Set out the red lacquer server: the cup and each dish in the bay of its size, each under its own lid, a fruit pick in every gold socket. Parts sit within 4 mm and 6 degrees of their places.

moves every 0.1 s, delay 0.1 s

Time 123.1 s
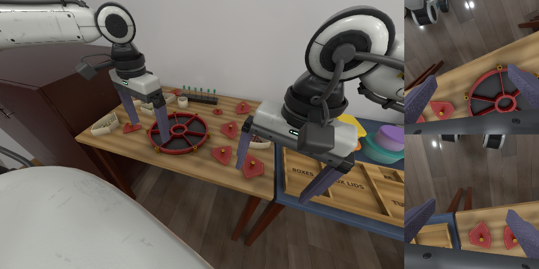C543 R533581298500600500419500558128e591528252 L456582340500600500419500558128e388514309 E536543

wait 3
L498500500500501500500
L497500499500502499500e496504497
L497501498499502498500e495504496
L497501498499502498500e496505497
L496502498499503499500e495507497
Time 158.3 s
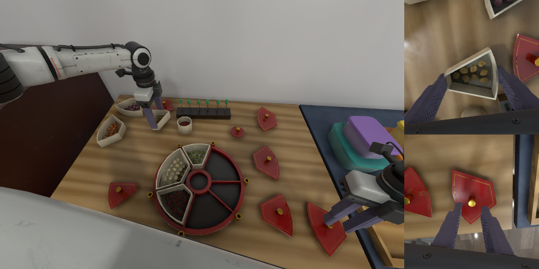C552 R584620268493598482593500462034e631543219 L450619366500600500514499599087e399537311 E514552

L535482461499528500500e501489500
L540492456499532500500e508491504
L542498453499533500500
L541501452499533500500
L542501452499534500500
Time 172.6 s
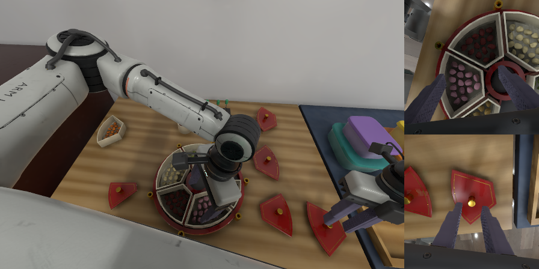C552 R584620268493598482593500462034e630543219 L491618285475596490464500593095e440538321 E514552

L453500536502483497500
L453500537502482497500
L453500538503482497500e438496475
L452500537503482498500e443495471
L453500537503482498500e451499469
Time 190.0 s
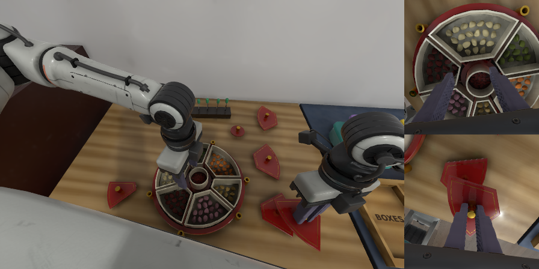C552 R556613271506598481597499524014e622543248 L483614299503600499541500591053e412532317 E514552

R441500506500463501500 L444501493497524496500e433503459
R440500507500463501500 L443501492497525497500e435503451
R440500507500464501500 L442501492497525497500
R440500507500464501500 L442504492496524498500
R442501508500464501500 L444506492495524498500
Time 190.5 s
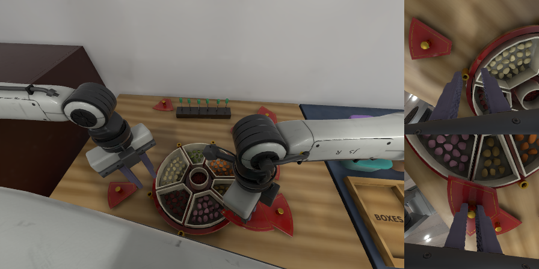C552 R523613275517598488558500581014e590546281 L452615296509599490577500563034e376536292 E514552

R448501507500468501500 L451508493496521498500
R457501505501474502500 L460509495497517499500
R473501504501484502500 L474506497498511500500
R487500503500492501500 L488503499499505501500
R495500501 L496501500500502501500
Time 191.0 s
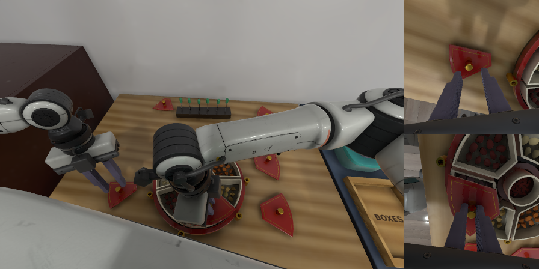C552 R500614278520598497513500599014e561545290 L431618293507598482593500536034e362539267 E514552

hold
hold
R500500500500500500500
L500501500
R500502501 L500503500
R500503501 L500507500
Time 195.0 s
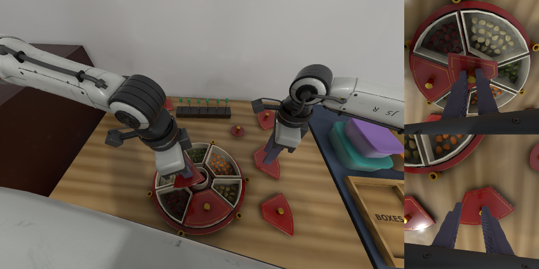C552 R554617319501600499535500594034e608542268 L491607299517598508460500592014e408528315 E514552

R511507508 L542500492500462499500
R503503503501501500500 L541500490500463499500
L538501489500465499500
L532504490500471499500
L523507492500478499500e537503498
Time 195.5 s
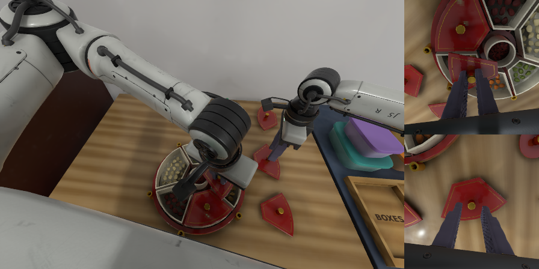C552 R557619321500600500536500593034e608544267 L511607294510598517415499552014e437527320 E514552

L513510496500487499500e521502498
L505512498500495500500
L501509500
L500505500
hold
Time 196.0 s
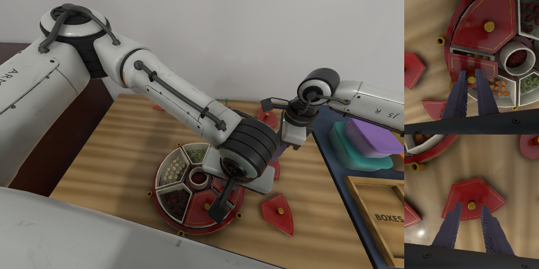C552 R557619321500600500536500593034e608544267 L516613292507598518407499537014e449530319 E514552

hold
hold
R500503501 L500501500
R500507501 L500504500
R500512500 L500507500
R500515500 L500509500500500499500
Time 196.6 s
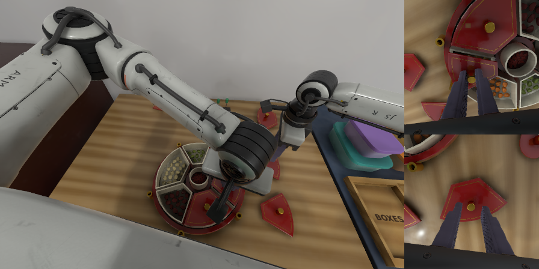C552 R557622321500600500536500593034e608545268 L516614292507598518407500537014e449531319 E514552

R499516500 L500509500
R499513500 L500508500
R500509500 L501505500
R500506500 L500503499
hold
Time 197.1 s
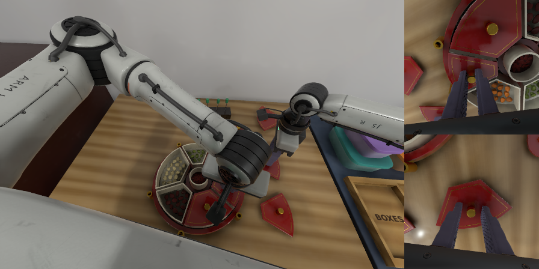C552 R556628321500600500536500593034e607548268 L516618292508598519407500537014e450534320 E514552

hold
R500500500500500500473 L500501500500500500513
hold
hold
hold
hold
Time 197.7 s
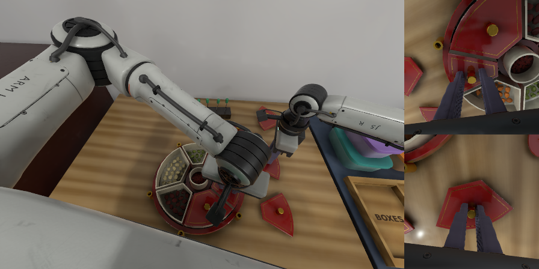C552 R556628321500600500536500593014e608548268 L516618292508598518407500537027e450534320 E514552

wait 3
R500494500 L500497500
R500487500 L500493500
R500475500 L500486501
R500466500 L499482502
R500469500 L494485509500498500500
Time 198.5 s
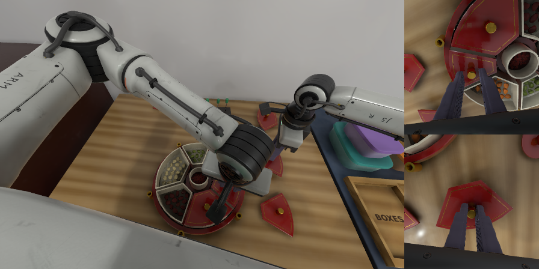C552 R556620321500600500536500593014e608545267 L516614292508598519407500537027e449532319 E514552

R500480500 L489490518500497500507
R500491500 L481495532500495500500
R500497500 L473499543500492500500
L469501549500491500500e457498498
L468501552500491501500e459497496
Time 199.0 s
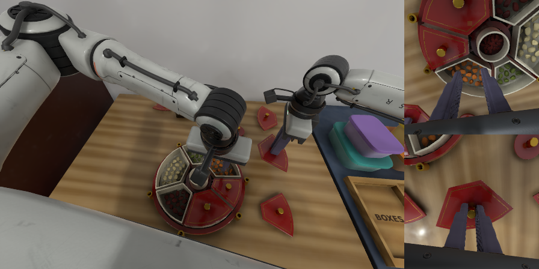C552 R556612321500600500536500593014e609541267 L504610311506598519403501526034e430529320 E514552

R499500500 L468499553500491501500
R495500499500498499500 L467500553500490500500
R485500497500494499500 L467500552500490500500
R473500496500489500500 L467500552501491500500
R459500494500484500500 L468500552501491500500e482501494
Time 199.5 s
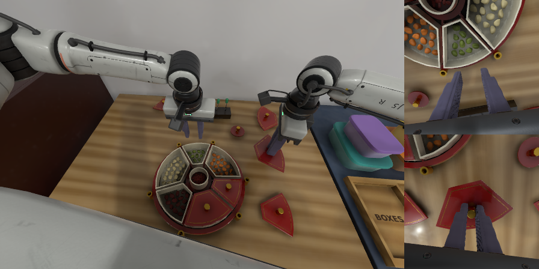C552 R552612321501600500530500595014e607541269 L488610338502598519400501510034e414530317 E514552

R448500492500480500500 L468500553501490501500e489500496
R443500491500478500500 L468500553501490501500e492502497
R443501491500478501500 L467500552501491500500e496504499
R450501492500481501500 L467500552501491500500e501503501
R460501494500484501500 L468501552501491500500
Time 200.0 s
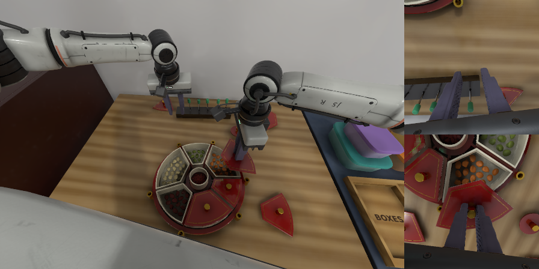C552 R523613316501600500492500600014e591542281 L469611367499598519400500492034e407532315 E514552

R475501496500490501500 L469506552501491500500
R488500498500495501500 L470511551501491500500
R496500500 L473514546501492501500
R499500500 L478516537501493501500
L487513523
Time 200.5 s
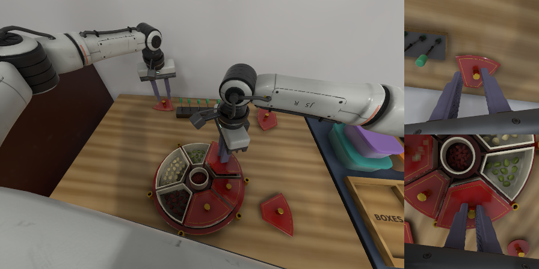C552 R513613315500600500478500598014e582542285 L452616394495598518403500475034e416538318 E514552

L495507512502498500500
L499502505
hold
hold
R500501500500500499500 L501504500500500501500
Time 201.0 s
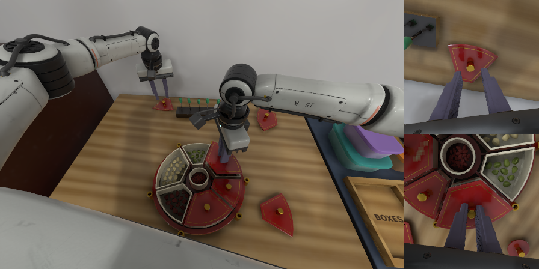C552 R513613315500600500478500598014e582542285 L449619399495598519404500472034e421541319 E514552

R500504500 L501507501
R499507500 L502512500
R499509500 L502515500
R500509500 L501516500
R500507500 L500514500
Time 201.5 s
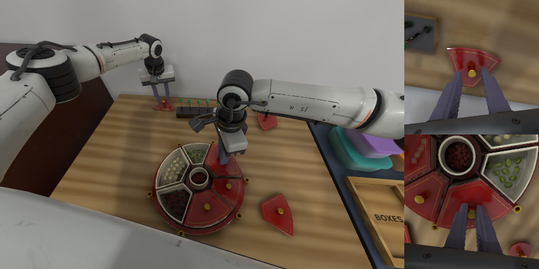C552 R513617315501600500478500598014e581544285 L450625399494598519404500472034e423544319 E514552

R500505500 L500509500
R500503500 L500506500
hold
hold
R500501500500500500512 L500500500500500500473
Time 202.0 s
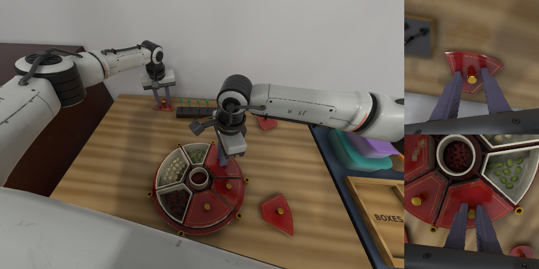C552 R513619315500600500478500598014e581545285 L450629399494598519404500472034e424547319 E514552

hold
hold
hold
hold
hold
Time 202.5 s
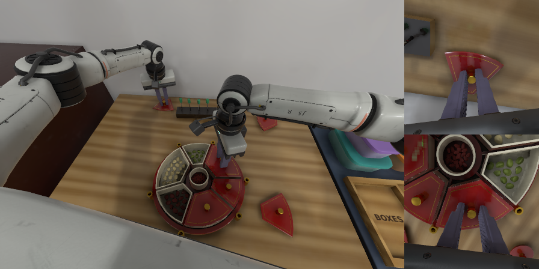C552 R513619315500600500478500598026e581545285 L450629399494598519404500472014e424547319 E514552

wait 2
R500497500 L500493499500501500500
R500493500 L502484498500503500500e493488500
R500487500e501490501 L505470492500510500500e484480498
R502483501500501500500e499491501 L509458485500517500500e475475495
R507485507500504501500e506492498 L514453478499526500500e473473492
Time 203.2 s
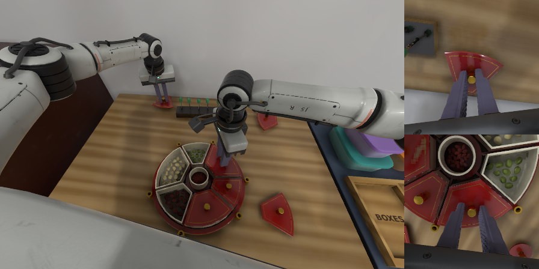C552 R513615315500600500478500598026e581543285 L451621397495598520402499480014e419541319 E514552

R514491515499509503508 L518457472499533500500
R524495526499515505500 L520469469499535500500
R532499535500520507500 L520483468499536500500
R537500542501523508500 L520493468499537500500
R540500545501525508500 L520498468499537500500
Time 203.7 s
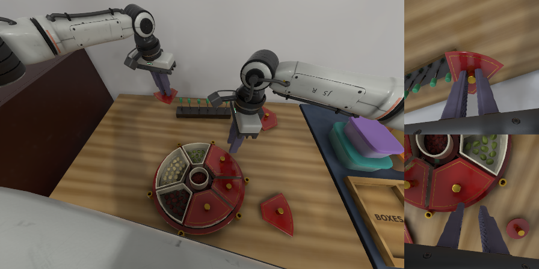C552 R523611326493600500500500600032e589542282 L461602383507598519408499538014e405532314 E514552

R540499545502525508500 L519501467499537500500e490500495
R541500546504525508500 L519500467499537500500e494499497
R541500547505525508500 L519500468499537500500e496502498
R541501547505525507500 L519500468499537500500e500501500
R541504547505525506500 L518501467499536500500
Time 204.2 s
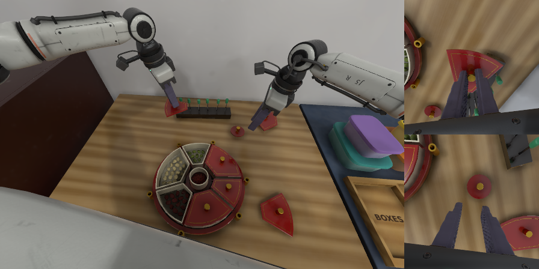C552 R545611351479597511547500588034e595545278 L471601365517598509456499590014e400533312 E514552

R541509546506524506500 L517500467499536500500
R536513542507522505500 L517500467500536500500
R529515534506518503500 L518500467500537500500
R518511522504511501500 L517501467499537500500e510501505
R509506512503506500500 L516502468499536500500e513499506
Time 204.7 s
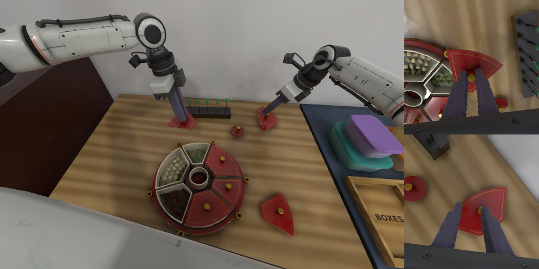C552 R566616374477593529579501561034e591549280 L481601346519598496525499597014e402534313 E514552

L516508467500536500500e513504506
R501501501 L516515468500535500500e516509507
R500500501500500500500 L514522473499531500500e517511507
L511524478499526500500e515511506
R499500500 L507517486500516499500e509507503
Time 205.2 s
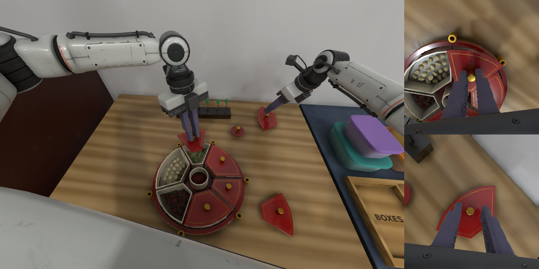C552 R569618377478592532582500557034e589550281 L490610327510598483583501556014e412538317 E514552

L503509493500508499500
L501504497500503500500
hold
hold
hold
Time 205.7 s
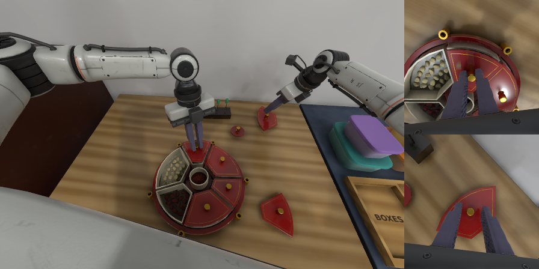C552 R569618377478592532582500557034e590550281 L492613324509598482589500546014e413539317 E514552

R500503500 L500501500500498500500
R500507500 L500503500500497499500
R499512500 L500505500500497499500
R499515500 L499506500500497500500
R500516500 L500507499
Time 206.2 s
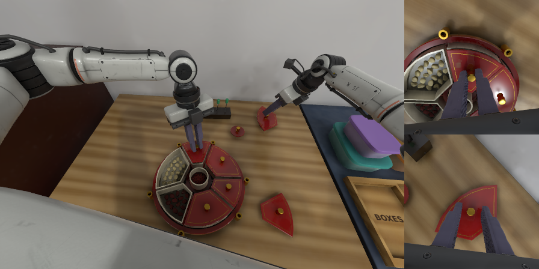C552 R569622377478592532582500557034e589551281 L492615324510598483587500550014e413540317 E514552

R501514500 L500506499
R500509501 L500504500
R499506500
L500501500
hold
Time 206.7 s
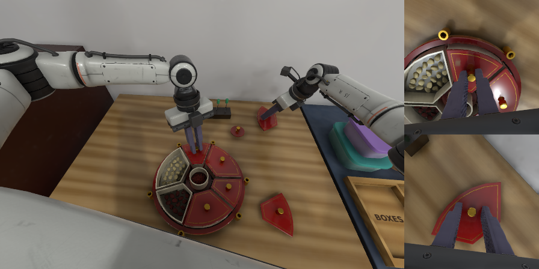C552 R569628377478592532582500557034e587555281 L492617324510598483586500550014e413541317 E514552

hold
R501500501500500500472 L500500500500500500513
hold
hold
hold
hold
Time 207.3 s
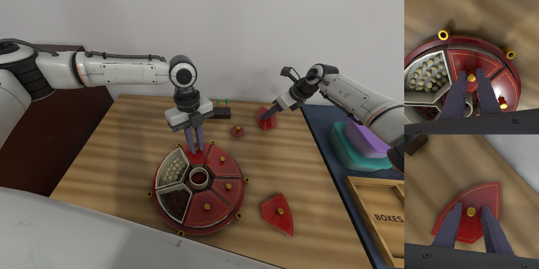C552 R569628377478592532582500557028e587555281 L492617324510598483586500550027e413541317 E514552

hold
hold
hold
R497493497 L500492500
R492484494 L499482501
R481469487500501500500 L492468502501500500500
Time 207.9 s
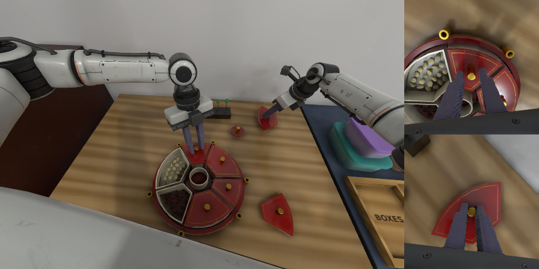C552 R568625376478592532582500557014e588554280 L492615324510598483586500550027e412541317 E514552

R468459479500502500500 L482459504502500501503
R458460472500502500500 L465464509504500503500e475480489
R452469467499502501500 L450477513505500504500e465485483
R449483465499503501500 L440490515506500504500e458494477
R448494465499503501500 L437498516507500505500e459498474
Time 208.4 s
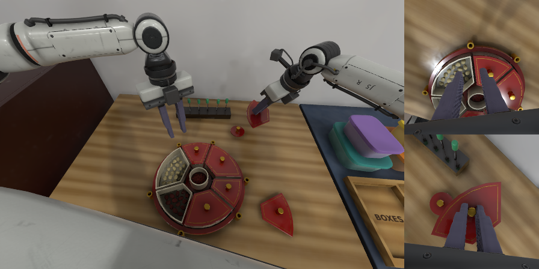C552 R544607360480592534585499552014e599545275 L470598330506599492586499550030e396532309 E514552

R448499465499503501500 L443500515506500505500e465501475
R449500465499502500500 L453500513505500504500e473500478
R449500465500502500500 L469501508504500503500e483500485
R449500465500503500500 L484501504
R450500466499503500500 L495500502
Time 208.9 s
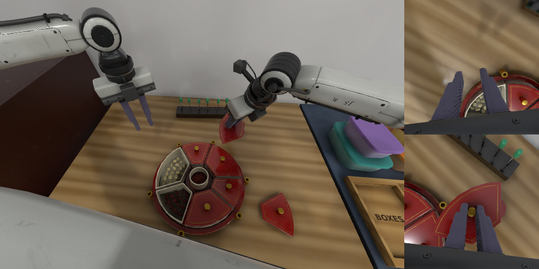C552 R516606341482592535588499548014e593543280 L448598336501600500586500550030e382532299 E514552

R450500466499503501500
R449500465500503501500 L500500500
R449501465500503500500
R449501465500503500500
R451501466499502501500e456499511
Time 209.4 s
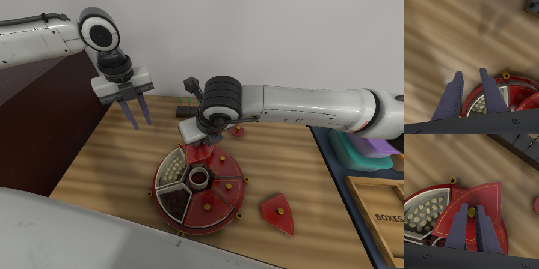C552 R490606324484592536590499543014e578543287 L448598336500600500586500550030e383532299 E514552

R457504471500502501500e457498508
R465507476500502500500e464504504
R478510484e477508501 Le499500499
R489511493e488507500
R497510498500500501500e498504500
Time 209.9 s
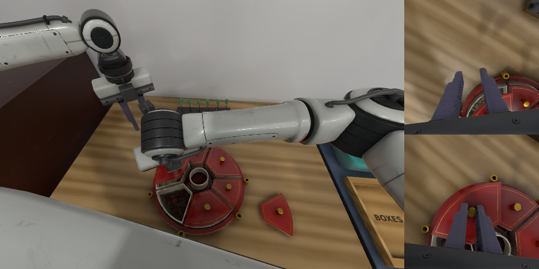C552 R472611311485592536592499540014e557545290 L448598336500600500586500550030e383532299 E514552

R500505500e501500500
Re501501500
hold
hold
hold
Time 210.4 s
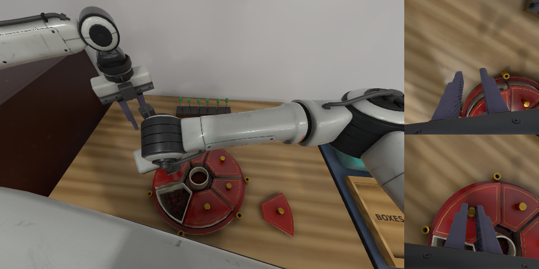C552 R471612310484592536592500540014e557546290 L448597336500600500586500550030e382532299 E514552

hold
R500501500
R499503500
R499505500500501500500
R500506500
R500506500
R500505501
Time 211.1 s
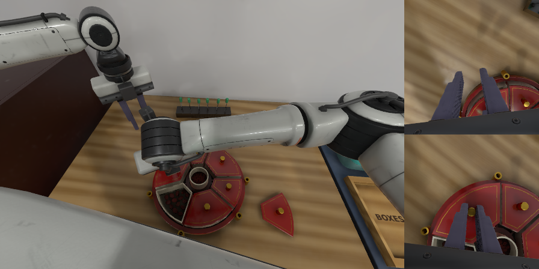C552 R471614310485592536592500539014e556547290 L448597336500600500586500550030e383532299 E514552

R500504500
R500503500501500500513
R500501500
hold
hold
